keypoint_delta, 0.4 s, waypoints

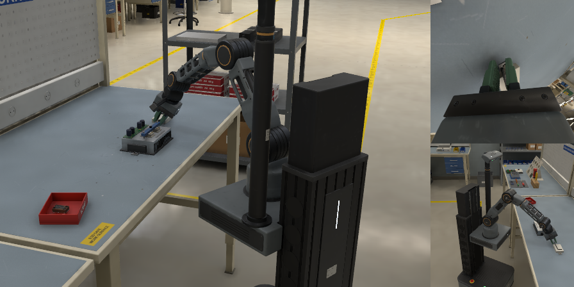R -209 672 2034, -43 87 24, -84 -48 26, 15. Base. Camera 700, 0 35 94, 100 -1 0

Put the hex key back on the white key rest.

R509483495500499501500499501 B500500500
